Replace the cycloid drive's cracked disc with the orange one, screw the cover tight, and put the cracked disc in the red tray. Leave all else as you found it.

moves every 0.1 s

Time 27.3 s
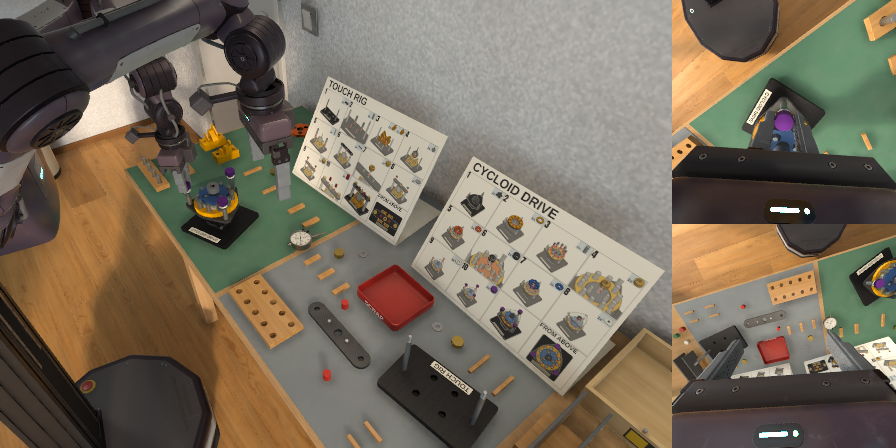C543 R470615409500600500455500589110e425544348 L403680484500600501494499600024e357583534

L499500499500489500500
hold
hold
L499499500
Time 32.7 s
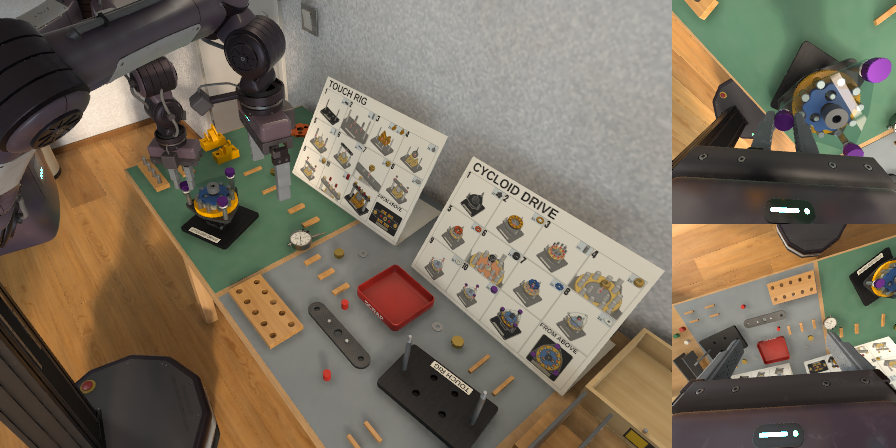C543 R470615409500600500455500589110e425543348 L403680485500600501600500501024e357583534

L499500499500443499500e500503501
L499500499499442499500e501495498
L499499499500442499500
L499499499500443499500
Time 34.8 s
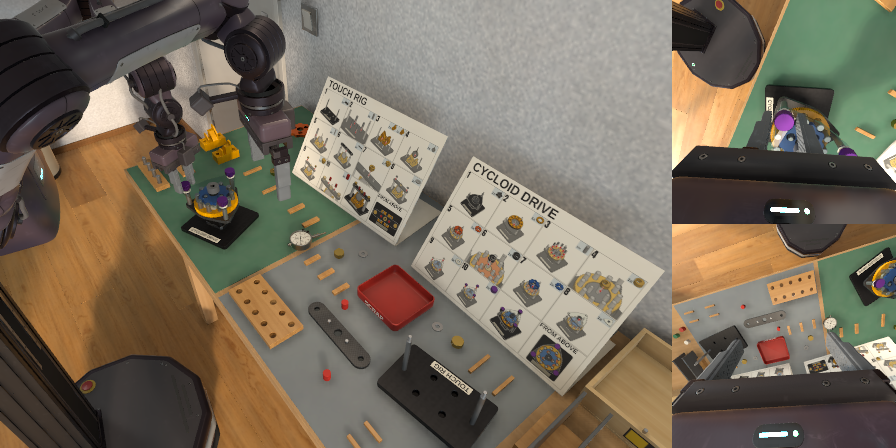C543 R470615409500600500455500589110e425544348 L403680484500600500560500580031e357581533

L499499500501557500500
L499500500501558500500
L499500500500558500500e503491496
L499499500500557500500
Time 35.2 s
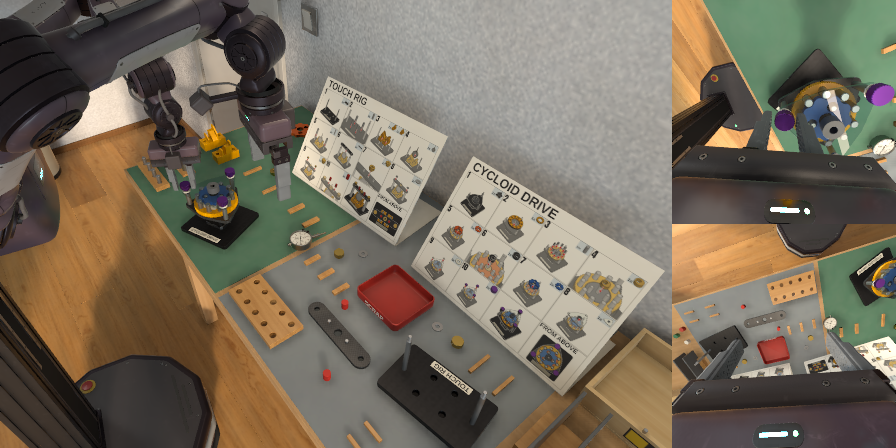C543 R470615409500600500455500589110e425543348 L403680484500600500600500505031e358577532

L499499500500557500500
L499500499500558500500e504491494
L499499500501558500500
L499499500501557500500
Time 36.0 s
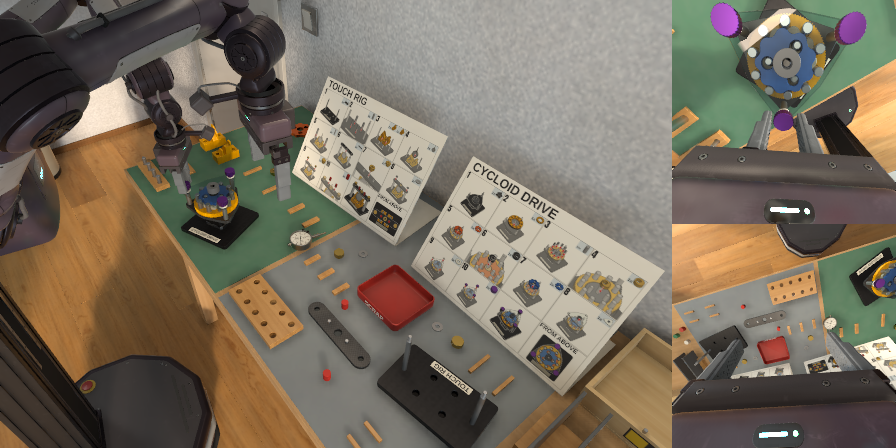C543 R470615409500600500455500589110e425543348 L403680484500600500487501401031e359571529

L499499500500558500500
L499499500500557500500e501500499
L499499500501557500500e501504501
L499499499501558500500
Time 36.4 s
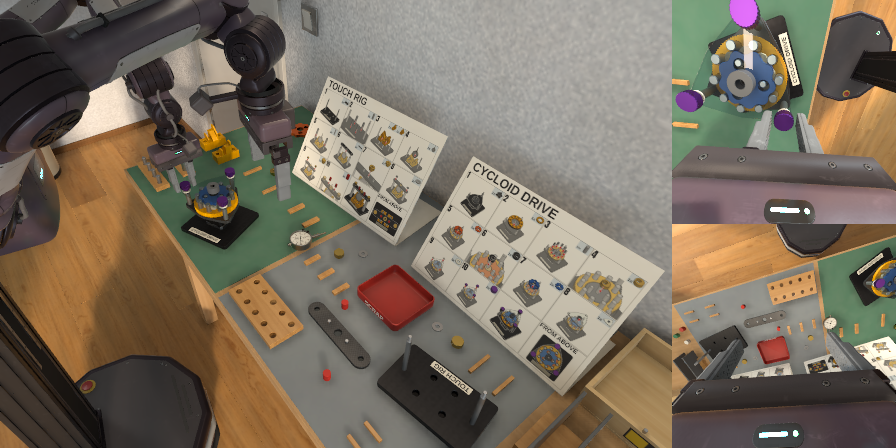C543 R470615409500600500455500589110e425543348 L403680484501600501415501447031e359571530

L499500500500558501500
L499500500500557501500e501503501
L499499500500553500469
L499499500500533500500
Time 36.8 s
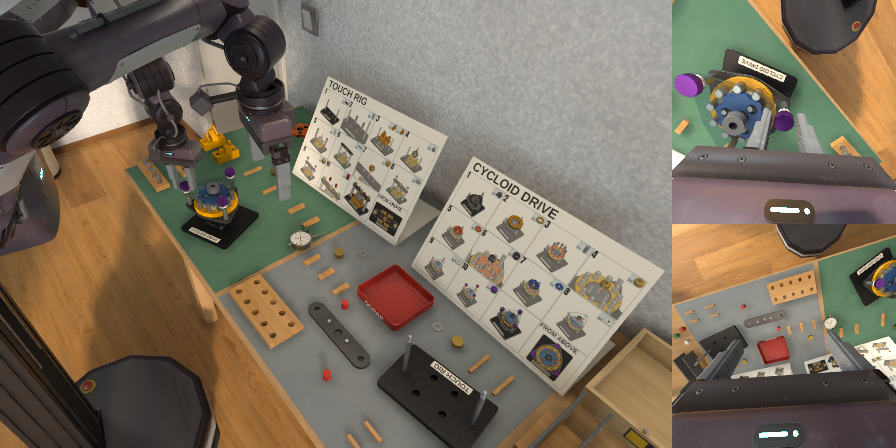C543 R470615409500600500455500589110e425543348 L403680484500600500404500529031e359571530

L499500499500512500500
hold
L499499500
hold
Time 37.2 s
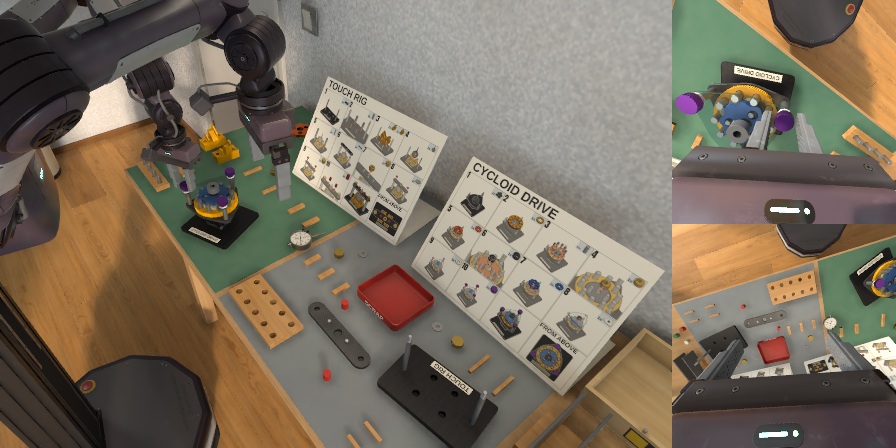C543 R470615409500600500455500589110e425543348 L403680484500600500408500539031e359571529

hold
hold
hold
hold
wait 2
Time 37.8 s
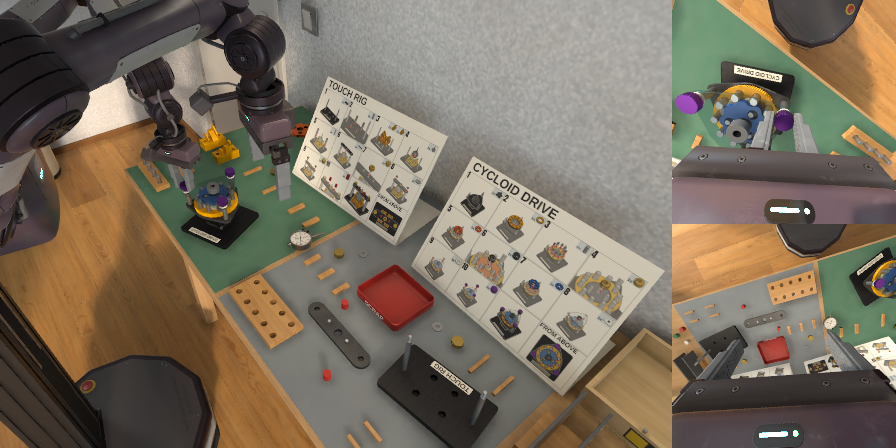C543 R470615409500600500455500589110e425543348 L403680484500600500408500539024e359571529

L499500500500475500500
L499500500500451500500
L499500500500443499500
L499500500500443499500e500507502
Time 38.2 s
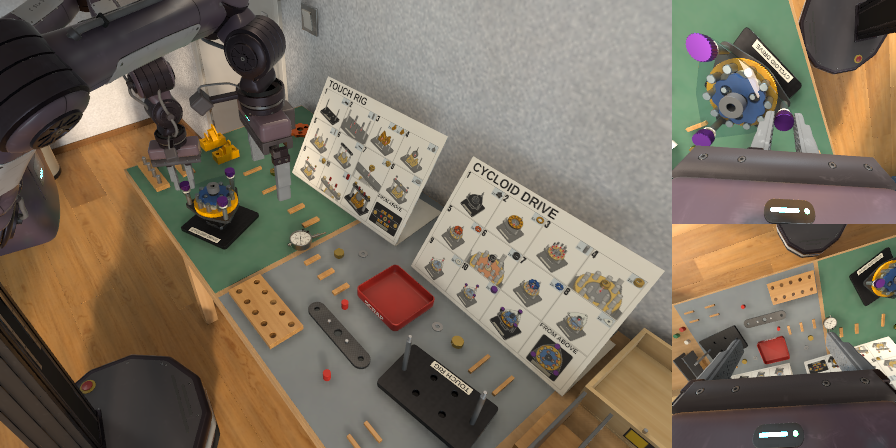C543 R470615409500600500455500589110e425543348 L403680484500600500404500471024e358575531

L499500500500443500500
L499500500500442499500
L499500500500442499500
L499500500500443499500
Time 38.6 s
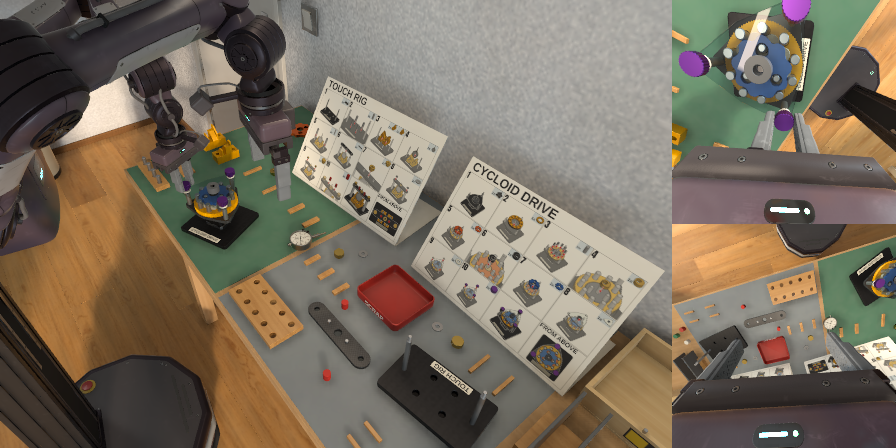C543 R470615409500600500455500589110e425543348 L403680484500600500461500408024e357578532

L499500499500443499500e500507502
L499500499500442499500
L498500499500442500500
L498500499500442500500e500509503
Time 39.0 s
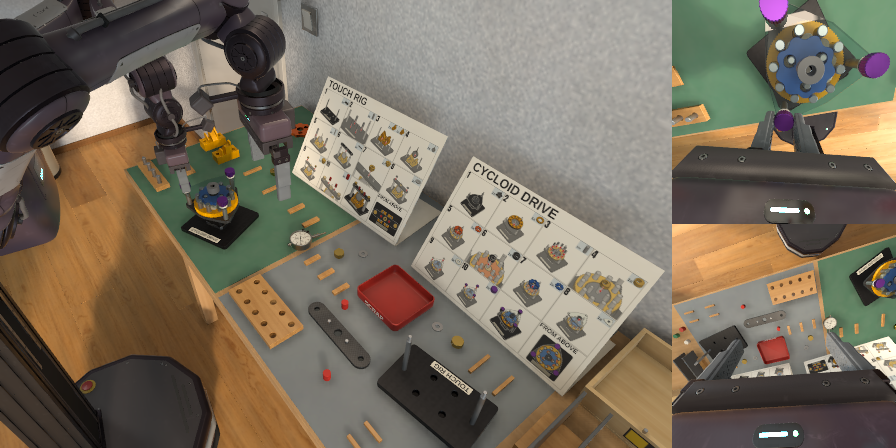C543 R470615409500600500455500589110e425544348 L403680485500600501536500407024e357582534

L498500499500443500500
L499500499499443499500e500503500
L499500499499442499500e501495498
L499499499500442500500
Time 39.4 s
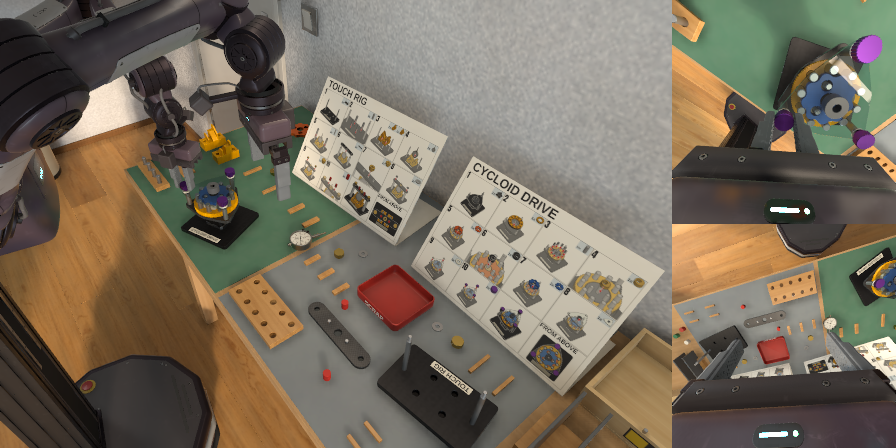C543 R470615409500600500455500589110e425543348 L403680485500600501598500479024e357583534

L499499499500443500500
L499500499499443499500e499499500
L499500499499443499500e501494498
L499499499500442499500
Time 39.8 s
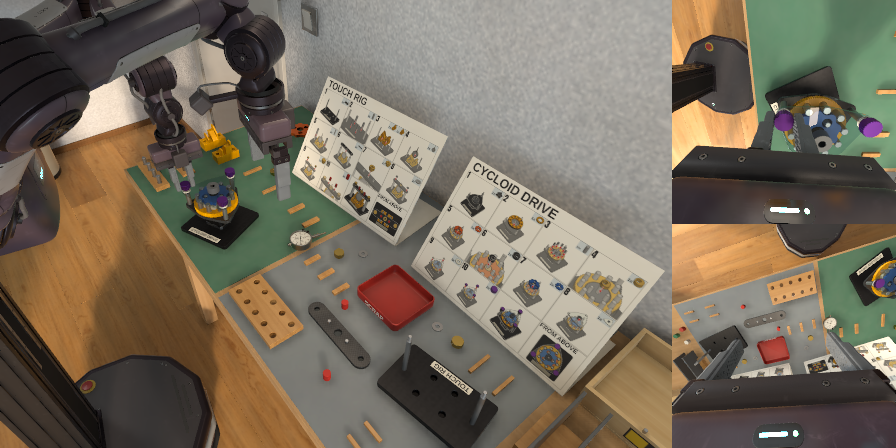C543 R470614409500600500455500589110e425543348 L403680485500600500579500562024e356583534

L499499499500442499500e500506501
L499499499500443499500e501497499
L499499499500443499500e502496498
L499500499500446499514
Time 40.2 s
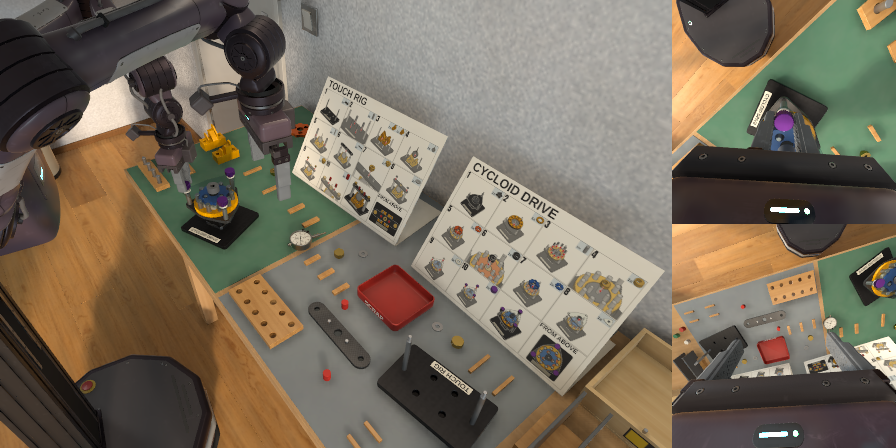C543 R470615409500600500455500589110e425544348 L403680484500600501504499600024e357583534

L499500499500466500507
hold
hold
hold
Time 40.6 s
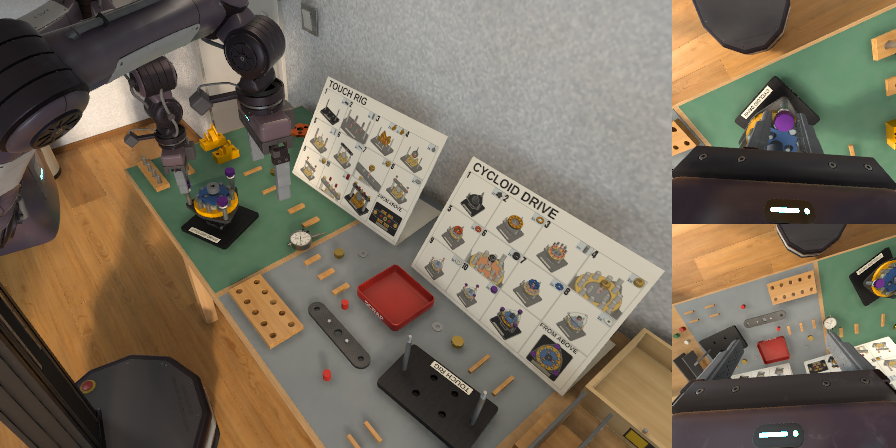C543 R470615409500600500455500589110e425544348 L403680484500600500484500599031e356584534

L499499500
hold
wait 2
L499500500500524500500e501495499
L499500500500548500500
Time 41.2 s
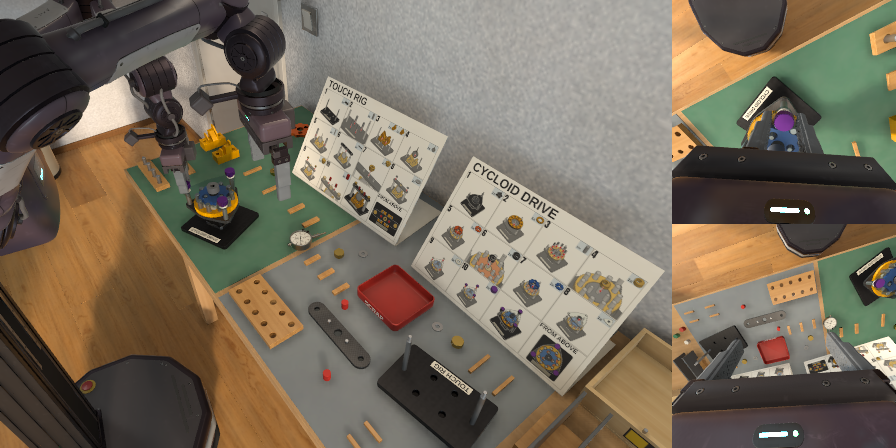C543 R470615409500600500455500589110e425544348 L403680485500600501499499600031e356583534

L499499499500557500500e502493498
L499499499500558500500
L499499499500557500500e503490496
L499500500500557500500
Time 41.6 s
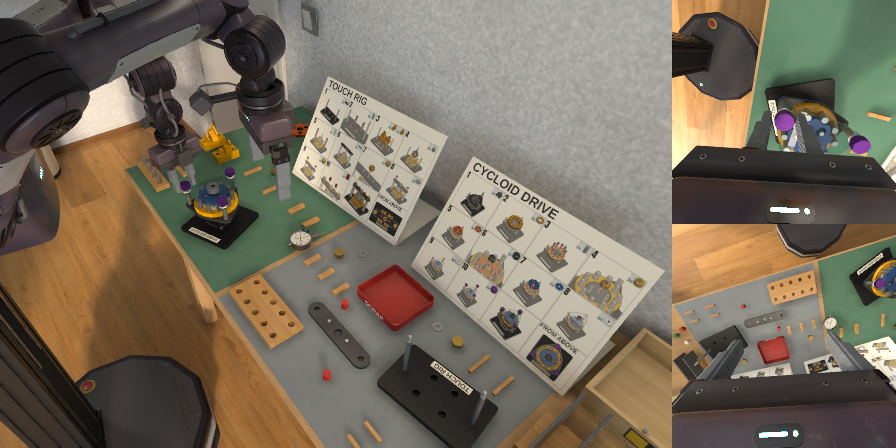C543 R470615409500600500455500589110e425543348 L403680484500600500576500565031e357580533

L499499500501558500500
L499499500501558500500e503490496
L499499500500557500500
L499499499500557500500
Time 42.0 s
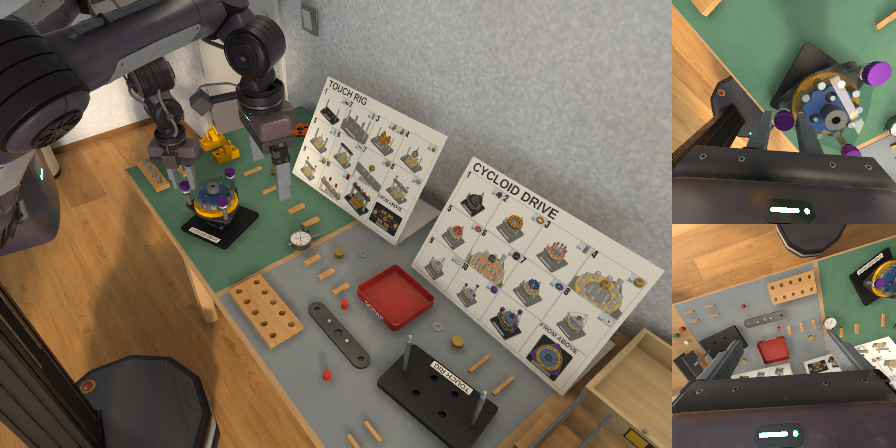C543 R470615409500600500455500589110e425544348 L403680485500600500599500483031e358576532

L499500499500557500500e504491495
L500500500500557500500
L499499500500557500500
L499499500501558500500
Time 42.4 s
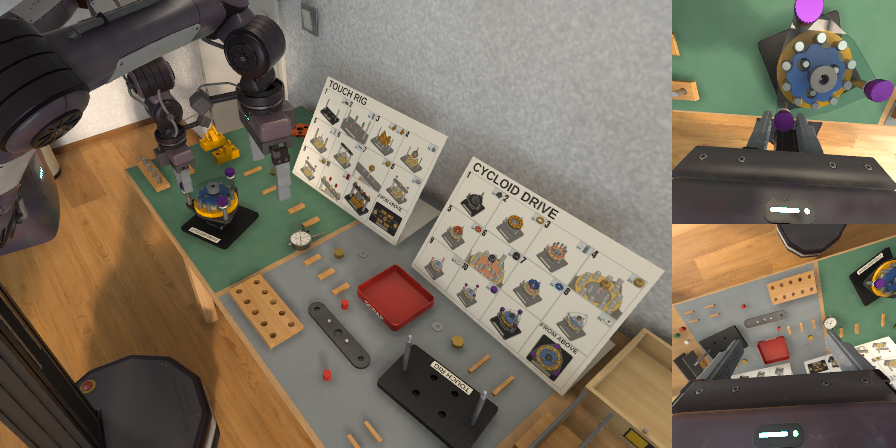C543 R470615409500600500455500589110e425543348 L403680484500600500550500414031e358572530

L499499500500558500500e501499499
L499500500500557500500
L499500500500557500500e501502500
L499499499500558500500
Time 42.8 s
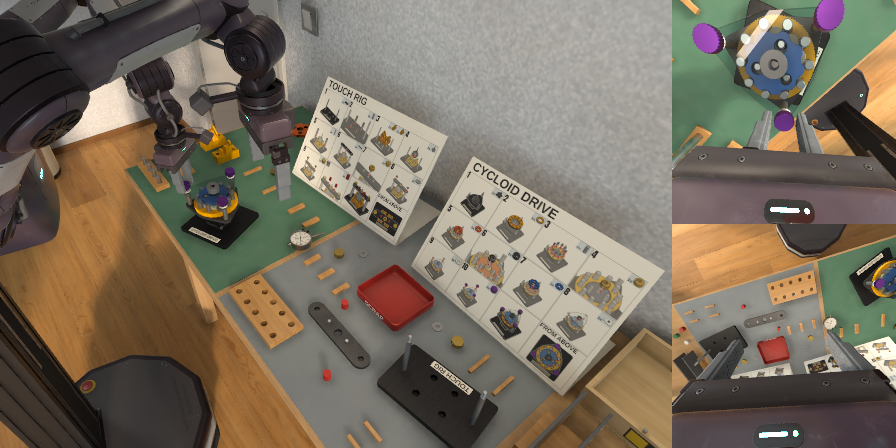C543 R470615409500600500455500589110e425543348 L403680484500600500465500406031e359571529

L499499500500558500500
L498499500501557500500e501503501
L499499499501557500500
L499500500500557500500
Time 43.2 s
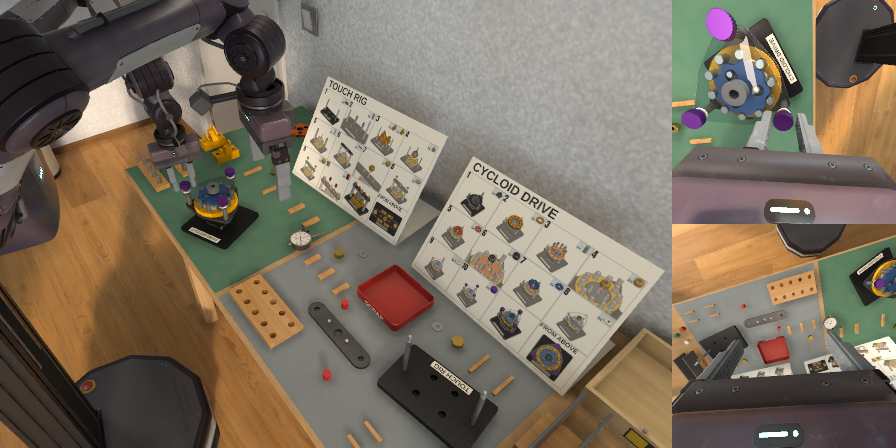C543 R470615409500600500455500589110e425543348 L403680484501600501406501467031e359571529

L499500500500558500500e500503501
L499499499500553500469
L499499500500533501500
L499500500500512500500
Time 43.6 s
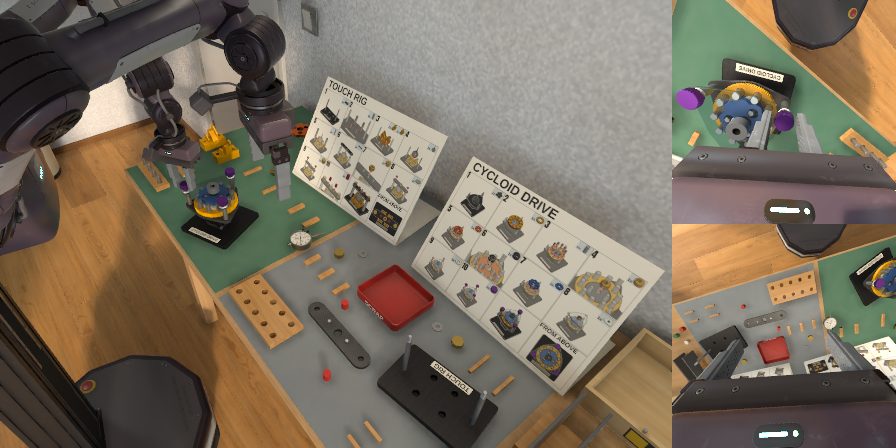C543 R470615409500600500455500589110e425543348 L403680484500600500407500537030e359571529

hold
hold
hold
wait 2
L499500500500475500500
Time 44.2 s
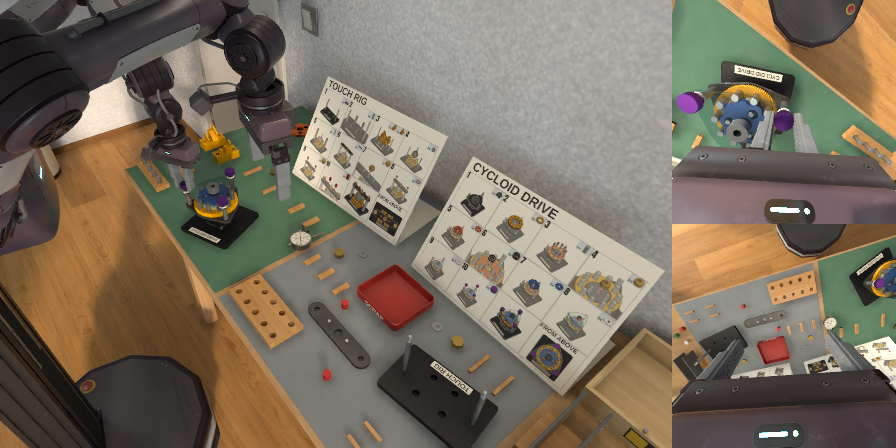C543 R470615409500600500455500589110e425543348 L403680484500600500406500534024e359571529

L499500500500451500500
L499500500500443500500
L499500500500443500500
L499500499500443499500
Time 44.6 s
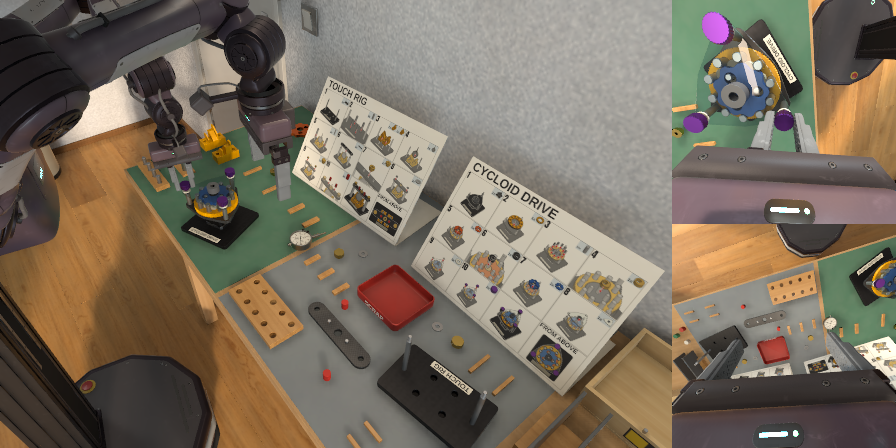C543 R470615409500600500455500589110e425543348 L403680484500600501413500451024e358576531

L499500499500442499500e499508503
L499500499499442499500
L499500499500443499500
L499500499500443500500e501507502
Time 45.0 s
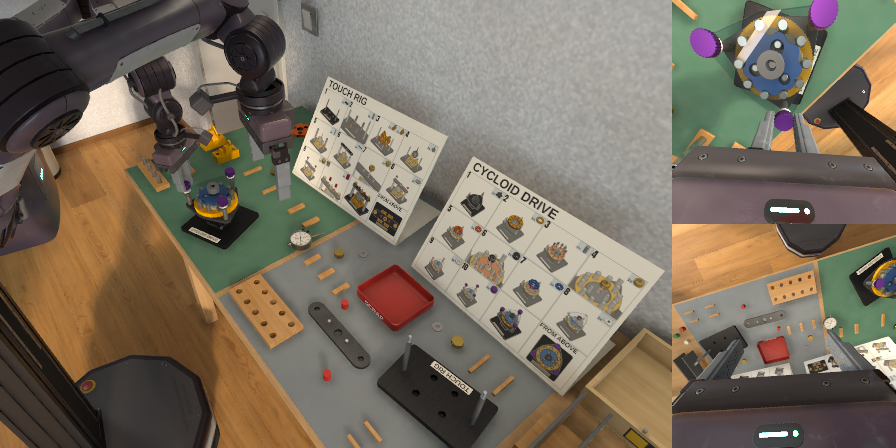C543 R470615409500600500455500589110e425544348 L403680484500600500482501402024e357580533

L499500499500442500500
L499500499500442499500
L499500499499442499500e499509502
L499500499499443500500
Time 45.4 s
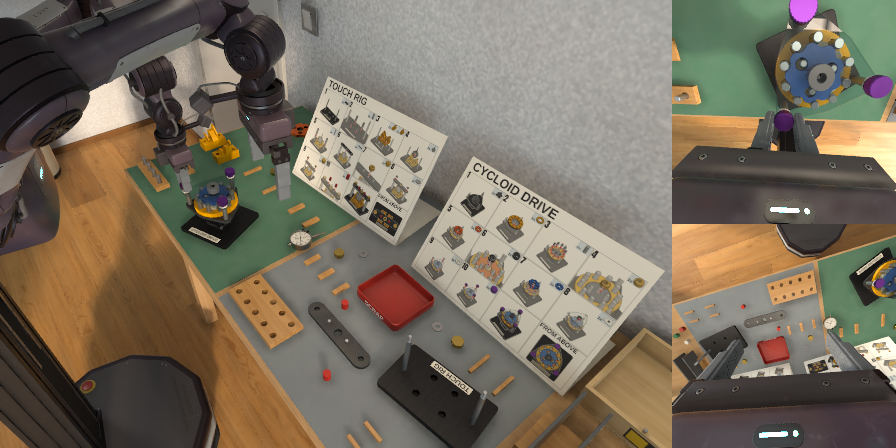C543 R470614409500600500455500589110e425543348 L403680485500600501565500424024e356583534

L499500499500443500500e502499499
L499499499500443499500e501496499
L499499499499442499500
L499500499499442499500e499504501
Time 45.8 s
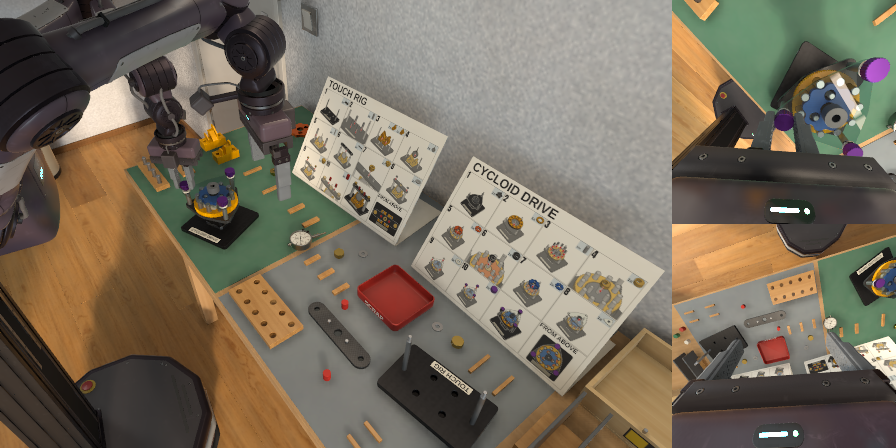C543 R470615409500600500455500589110e425543348 L403680485500600501600500501024e356584534

L499500499499442499500e501495498
L499500499500443499500
L499500499500443500500e500503502
L499499499499442499500
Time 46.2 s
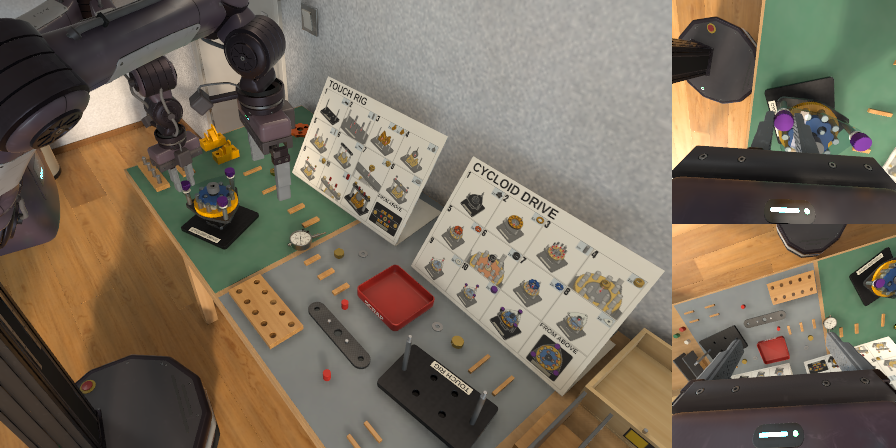C543 R470615409500600500455500589110e425543348 L403679484500600501563499577024e357583534

L499499499500442499500e501497499
L499500500500443500500
L499499500499447500500e500501500
L499498499499467500500
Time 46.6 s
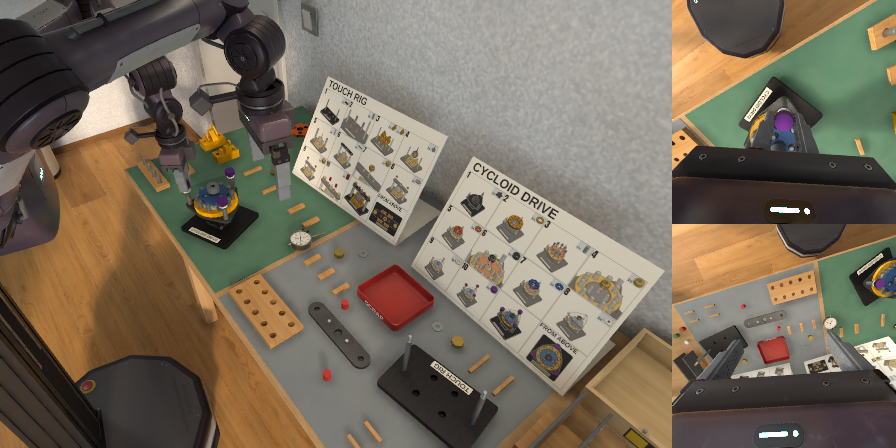C543 R470614409500600500455500589110e425543348 L403679484500600500488500599024e356583534

L499497499500489500500
L499496500
L499496500
hold
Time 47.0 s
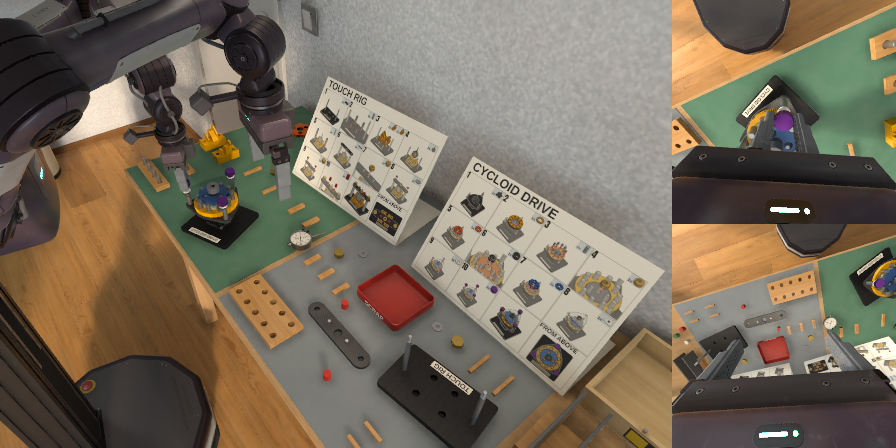C543 R470615409500600500455500589110e425543348 L403678484500600500484500599024e356583534

hold
hold
L499490500e499489498
L498481501500502500500e496481497
L496481506500515500500e491485500
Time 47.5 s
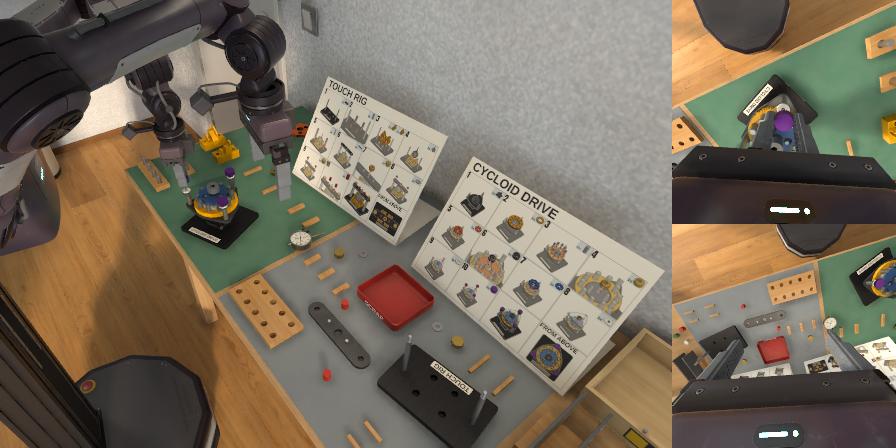C543 R470615409500600500455500589110e425544348 L403674485500600500486500599024e355579534

L493486512500530500500e486490503
L491493516500542500500e484494504
L491498518500549500500e483497505
L491500518501552500500e485498504
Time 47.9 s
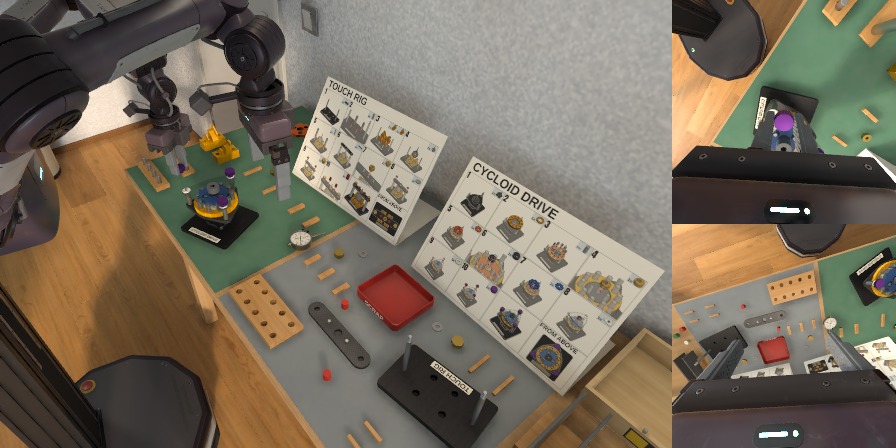C543 R470615409500600500455500589110e425543348 L400671491500600500544500590024e347575536

L491499518501553500500e484497504
L491500518501554500500e484497503
L491502517500554500500e484501504
L491504517501553500500e486506505
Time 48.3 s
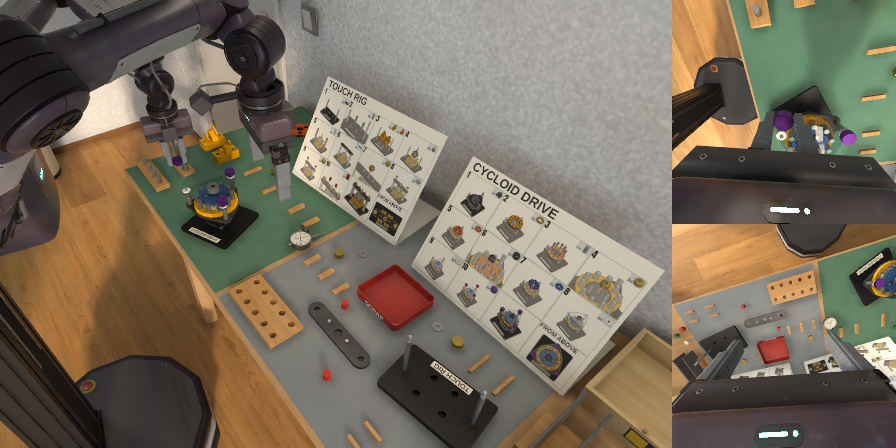C543 R470615409500600500455500589110e425543348 L396671499501600500595500530024e339575538

L491505518501553500500e486504504
L492507517501554500500
L492509515501552500500
L492513515501541500500
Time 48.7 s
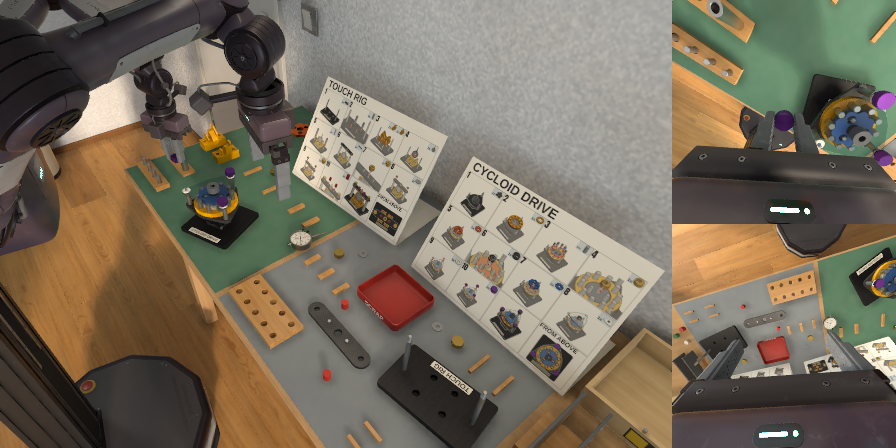C543 R470615409500600500455500589110e425543348 L393675507501600501588500452024e333577539

L493518515500529500500
L493530514500515500500e496523505
L493541512500505500500e498534506
L496548507e504536504
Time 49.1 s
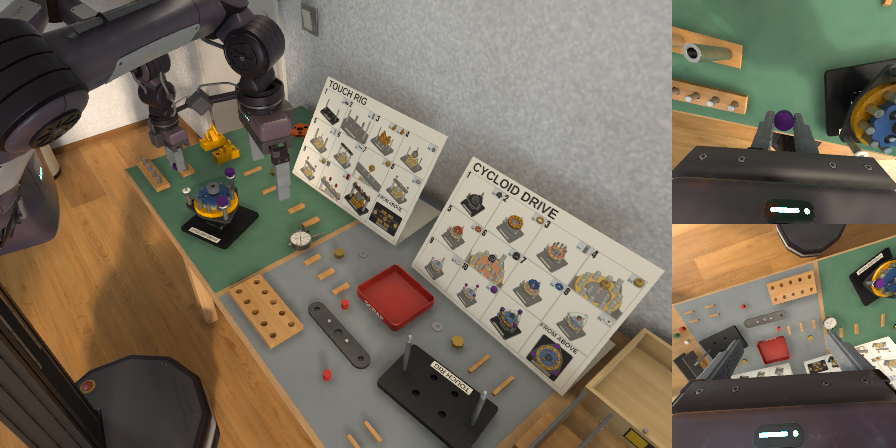C543 R470615409500600500455500589110e425543348 L390688513500600500571500430024e330586541

L499549503e510533502
L499541500e509525501
L499532498e509517499
L500521498
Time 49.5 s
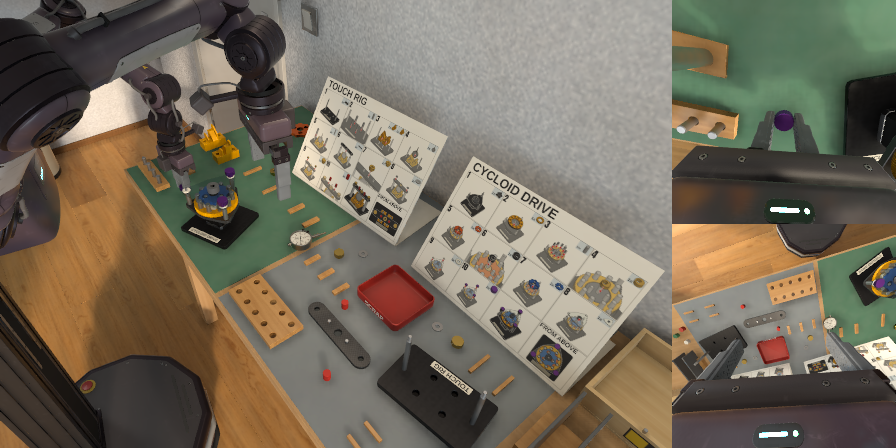C543 R470615410500600500455500589110e425544348 L390707514500600500571500430024e333598542

L500512499
L499505499
hold
hold
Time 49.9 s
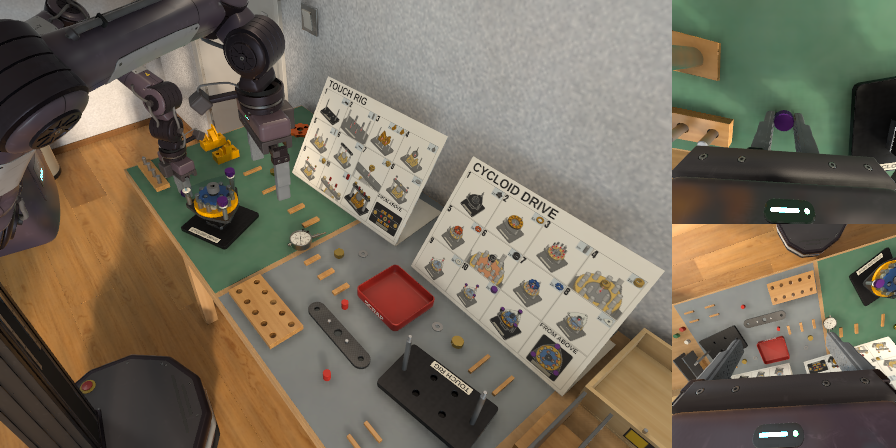C543 R470615409500600500455500589110e425544349 L390710514501600500571500430024e334599542

L500500499500500500514
L500500499500500500511
hold
hold
hold
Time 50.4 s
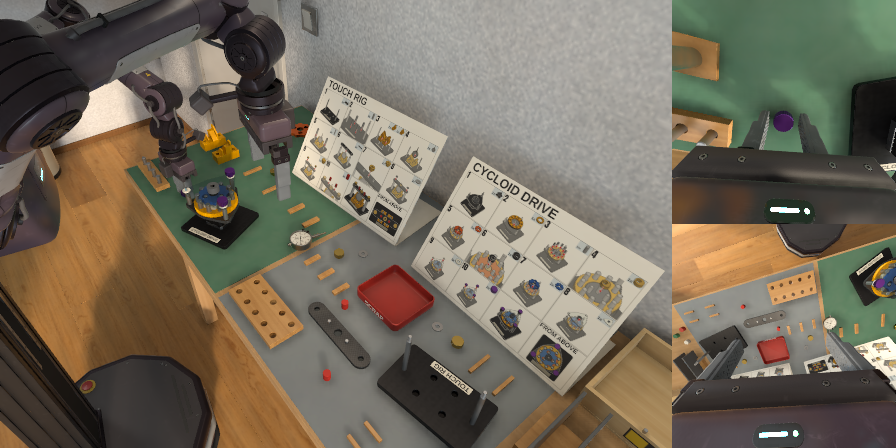C543 R470615409500600500455500589110e425544349 L390710514501600500571500430036e334599542

hold
hold
hold
L499485499
L499469499
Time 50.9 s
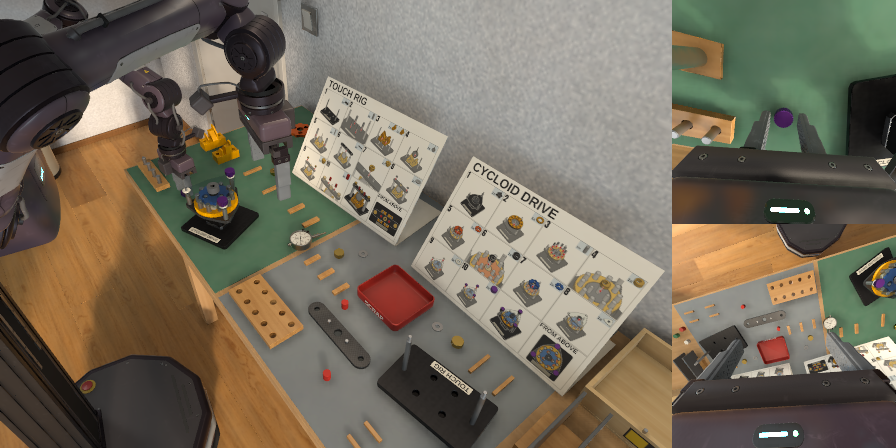C543 R470615409500600500455500589110e425544349 L390706514501600500571500430035e333598542

L499456499
L500449498
L504447492
L510451487500503501505e511480498
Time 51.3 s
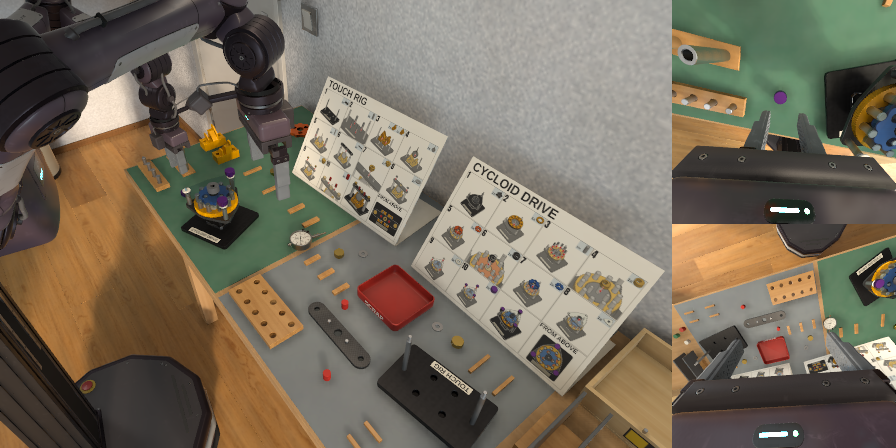C543 R470614409500600500455500589110e425544349 L391684512501600500571499430035e328592542

L516461481500519501500e525473495
L519472476501536501500e532474493
L522482473501548501500e535481492
L523489472500553500500e538485488
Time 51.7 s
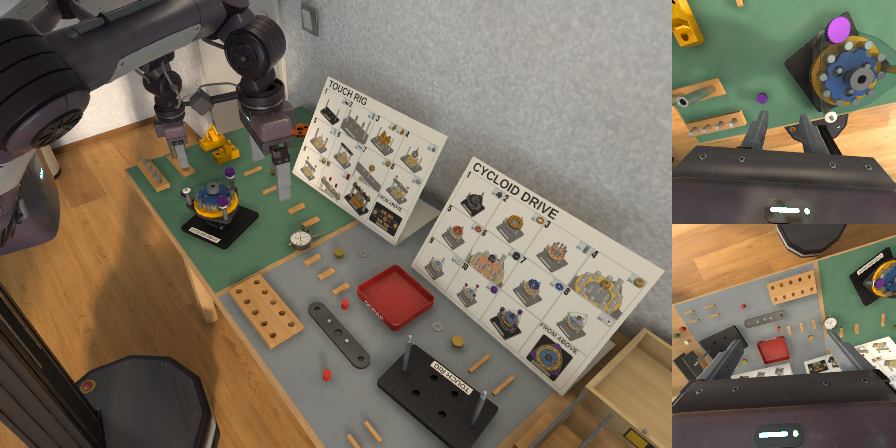C543 R470615409500600500455500589110e425543349 L401673502500600501521501402040e339582539

L524494471500555500500
L524497470500556500500
L525499470500556500500
L525499470500556500500e537490479
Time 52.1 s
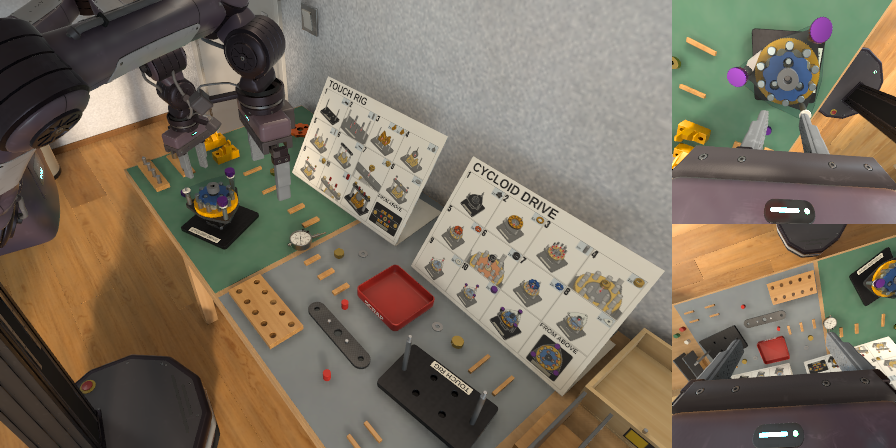C543 R470615409500600500455500589110e425543348 L412672489500600501440501420040e356577533

L525500470500555500500e536489476
L525499471500555500500e534490474
L524499471500556500500e531493474
L523500472500554500500e528496475
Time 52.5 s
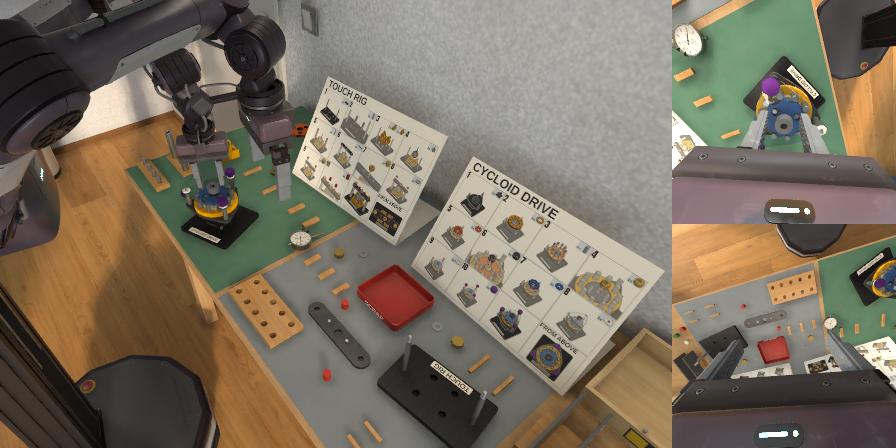C543 R470615409500600500455500589110e425543348 L423672476500600501400500493040e370573522

L519503476500545500500e524500478
L514506482500534500500e519502482
L507505491500518500500e510501490
hold
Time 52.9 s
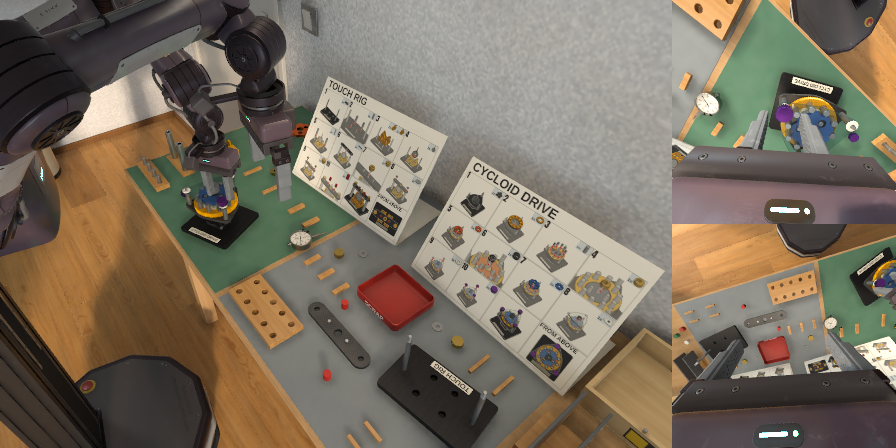C543 R470615409500600500455500589110e425543348 L429674470500600501406500534040e379572514

hold
L498499501500500499500
hold
hold
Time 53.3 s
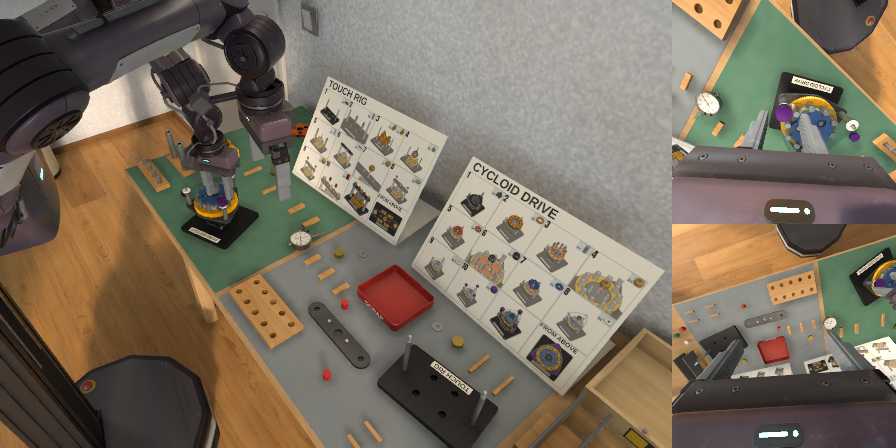C543 R470615409500600500455500589110e425543348 L429674470501600501406500534040e378572514

L499505500499500501500
L498511500
L498513501
L498512501
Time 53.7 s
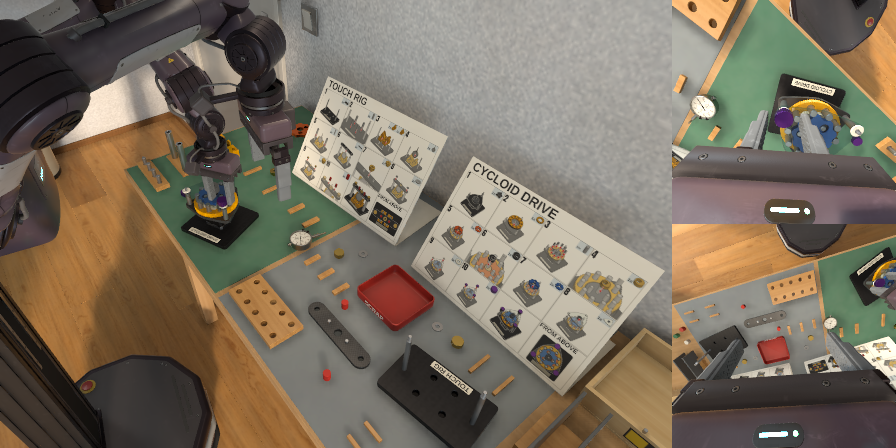C543 R470615409500600500455500589110e425543348 L429679470500600500406500534040e379575514

L499507500
hold
hold
L498499500500499500460
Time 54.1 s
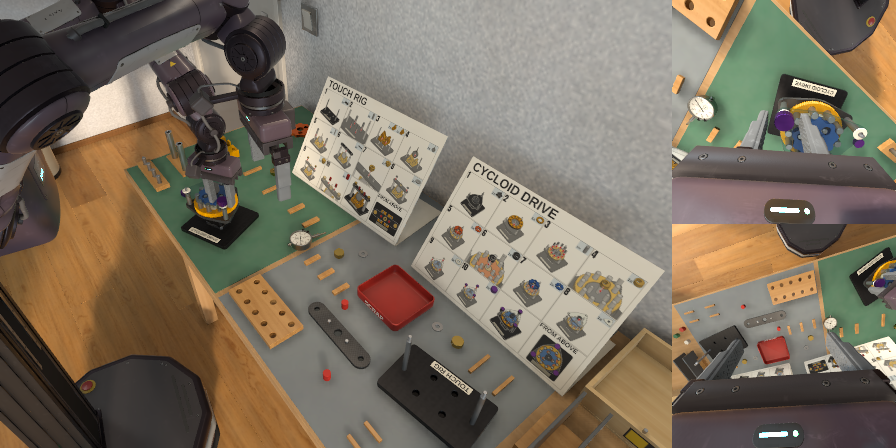C543 R470615409500600500455500589110e425543348 L429680470500600500406500534040e380576514

hold
hold
hold
hold
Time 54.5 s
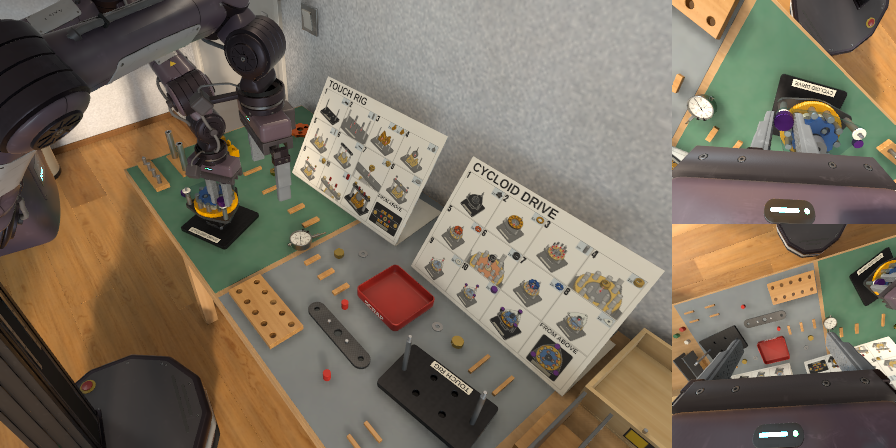C543 R470615409500600500455500589110e425543348 L429680470500600500406500533025e380576514

hold
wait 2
L499500500500476500500
L499500500500452500500
L499500501500443500500
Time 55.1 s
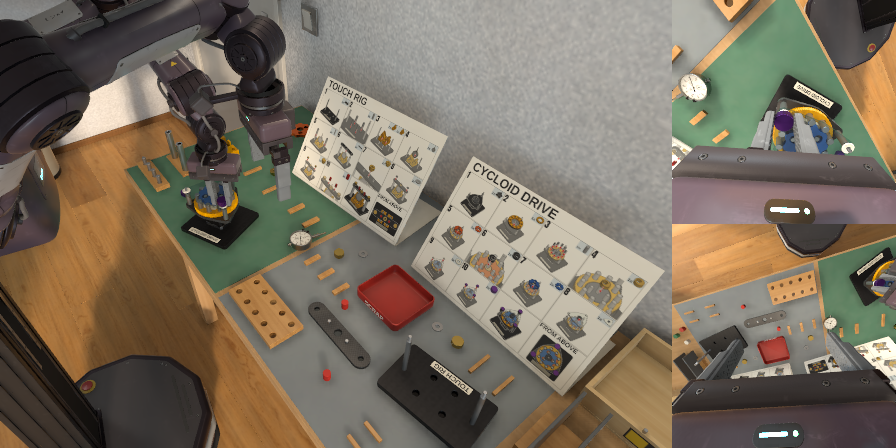C543 R470615409500600500455500589110e425543348 L429680470499600500400499498024e380579515

L499500501500442500500
L498500501500442499500
L498500501500442500500e500503501
L498500500500442500500
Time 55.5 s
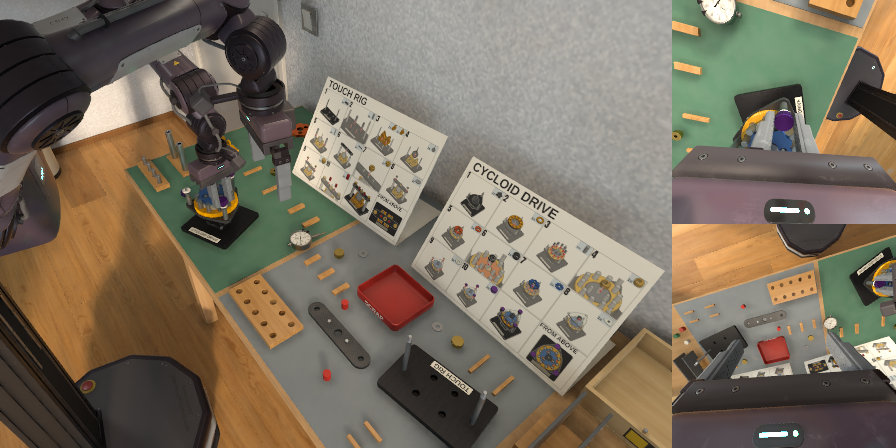C543 R470615409500600500455500589110e425543348 L429680470500600499430499429024e379583517

L498500500500443500500e502498497
L497500500500443500500
L497500500500443500500e501501499
L497500499500443501500e502500498
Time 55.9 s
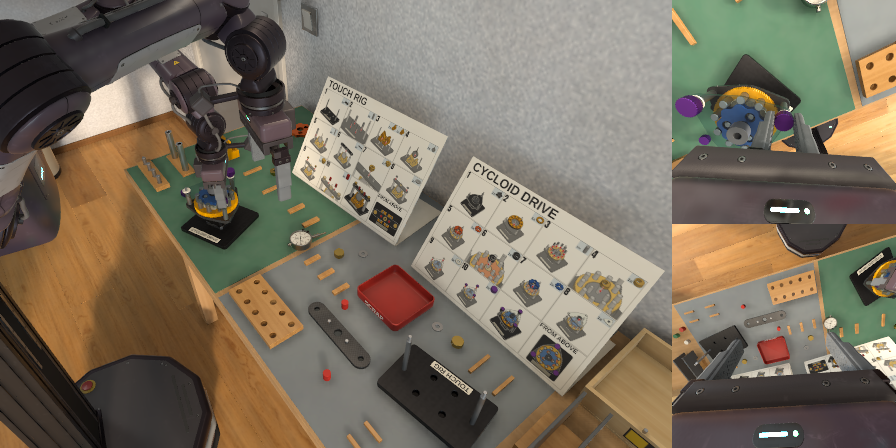C543 R470615409500600500455500589110e425543348 L429680470500600500520500402024e379583518

L497500499500442501500e502500498
L497500499500442501500e502501498
L497500499500443501500e502500498
L498500499500443500500e502501498
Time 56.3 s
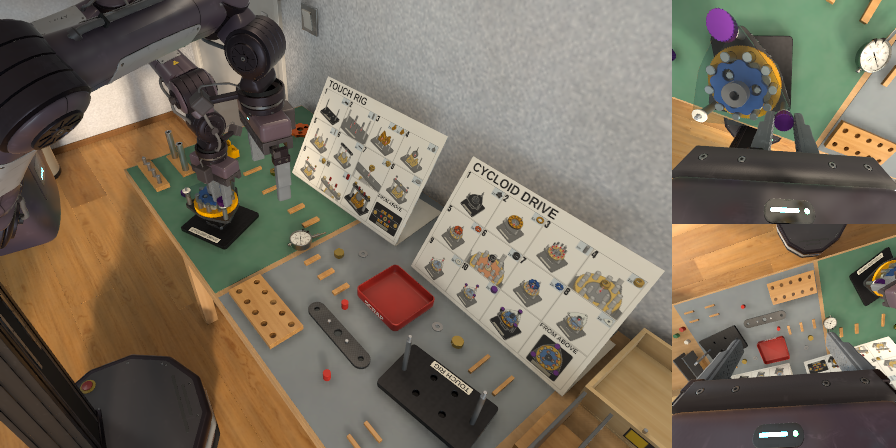C543 R470615409500600500455500589110e425543348 L429680470500600500588500453024e379583518

L498500498500442500500e501503500
L498500498500442500500e502500498
L498500498499443500500e501500499
L499500498499443500500e501501499
